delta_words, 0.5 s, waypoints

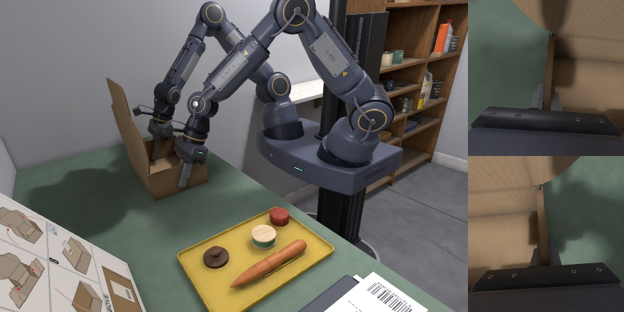R -312 403 882, -33 92 -20, -54 -1 84, 9. L -176 393 673, -36 91 -22, -54 -1 84, 10. Base. Camera 1205, -3 43 90, 100 6 0

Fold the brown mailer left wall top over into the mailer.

R right 1 down 8 tipleft 1 close 1 L right 1 down 21 tipaway 0 close 2 B500500500
